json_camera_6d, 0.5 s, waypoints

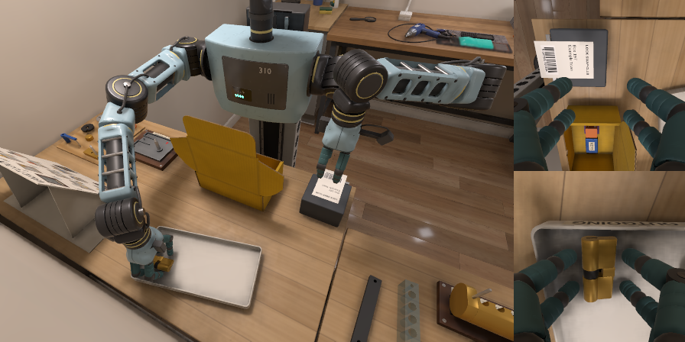R -260 238 639, 3 67 74, 21 -73 65, 42, tips 19 -29 131, 19 29 131, -19 29 131, -19 -29 131. L 178 -13 572, 3 66 75, -44 68 -59, 51, tips 19 34 131, 19 -34 131, -19 -34 131, -19 34 131. Base. Camera 647, -3 -67 -74
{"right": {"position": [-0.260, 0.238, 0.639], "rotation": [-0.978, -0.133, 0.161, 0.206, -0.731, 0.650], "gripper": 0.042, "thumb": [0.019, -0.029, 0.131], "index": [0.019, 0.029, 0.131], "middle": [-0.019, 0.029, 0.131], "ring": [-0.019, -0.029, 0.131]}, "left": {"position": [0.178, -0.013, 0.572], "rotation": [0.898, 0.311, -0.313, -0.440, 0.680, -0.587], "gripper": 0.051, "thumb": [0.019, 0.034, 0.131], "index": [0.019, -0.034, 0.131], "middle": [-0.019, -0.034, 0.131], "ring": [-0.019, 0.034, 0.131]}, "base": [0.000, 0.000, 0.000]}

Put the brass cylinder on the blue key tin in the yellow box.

{"right": {"position": [-0.259, 0.238, 0.639], "rotation": [-0.980, -0.128, 0.154, 0.197, -0.738, 0.645], "gripper": 0.012, "thumb": [0.019, -0.008, 0.125], "index": [0.019, -0.002, 0.121], "middle": [-0.019, -0.001, 0.121], "ring": [-0.019, 0.001, 0.121]}, "left": {"position": [0.178, -0.013, 0.572], "rotation": [0.898, 0.310, -0.313, -0.440, 0.678, -0.589], "gripper": 0.052, "thumb": [0.019, 0.034, 0.131], "index": [0.019, -0.034, 0.131], "middle": [-0.019, -0.034, 0.131], "ring": [-0.019, 0.034, 0.131]}, "base": [0.000, 0.000, 0.000]}
